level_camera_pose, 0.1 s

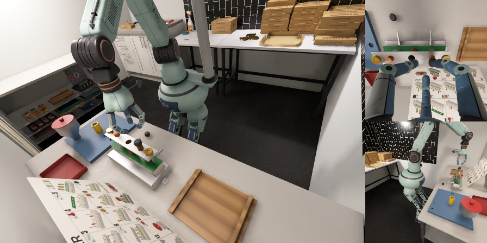R -241 354 426, 0 100 1, 39 1 -92, 38, tips 0 -27 146, 23 13 146, -23 13 146. Base. Camera 1397, -11 65 75, 99 17 0
R440588357500600501539501408038t500500500i500500500m500500500 B500500500

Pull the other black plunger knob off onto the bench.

R441592351500600500541500409038t500499500
